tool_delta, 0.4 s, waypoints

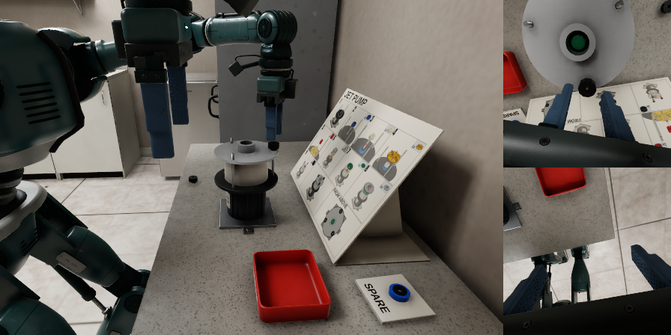R -91 100 345, 0 100 1, 7 1 -100, 110. L 50 196 653, 0 100 0, 33 0 94, 37. Base. Camera 404, 0 40 92, 100 0 0

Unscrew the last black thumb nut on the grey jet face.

R500500500500500500500 L500501525500500512500 B500500500
